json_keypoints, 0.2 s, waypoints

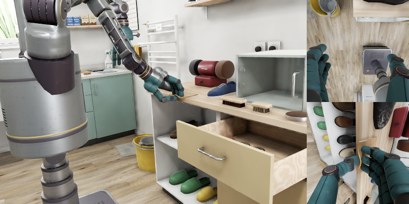R 721 1 198, 75 1 -66, 66 0 75, 5, tips 0 -10 232, 37 23 235, 0 23 235, -37 23 235. L 597 374 401, 0 0 -100, 0 -100 0, 202, tips 0 120 232, 37 -117 234, 0 -117 234, -37 -117 234. Camera -160 -1267 523, 49 84 -22, 86 -51 -7
{"right": {"points": [631.1, -0.1, 277.7, 712.7, 0.8, 188.8, 729.1, 1.0, 207.3], "thumb": [0.0, -9.8, 231.9], "index": [36.8, 22.7, 235.5], "middle": [0.0, 23.3, 235.1], "ring": [-36.8, 23.3, 235.1]}, "left": {"points": [597.6, 373.6, 521.0, 597.4, 262.7, 401.0, 597.5, 484.4, 400.9], "thumb": [0.0, 119.6, 231.8], "index": [36.8, -116.9, 234.5], "middle": [0.0, -116.9, 234.5], "ring": [-36.8, -116.9, 234.5]}}

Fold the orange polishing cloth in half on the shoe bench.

{"right": {"points": [631.4, 0.3, 274.8, 713.6, 1.0, 186.9, 727.0, 1.1, 201.7], "thumb": [0.0, -6.6, 229.8], "index": [36.9, 16.7, 233.5], "middle": [0.0, 18.1, 234.0], "ring": [-36.9, 18.2, 234.1]}, "left": {"points": [597.8, 373.5, 520.8, 597.7, 262.8, 400.7, 597.8, 484.5, 400.9]}}
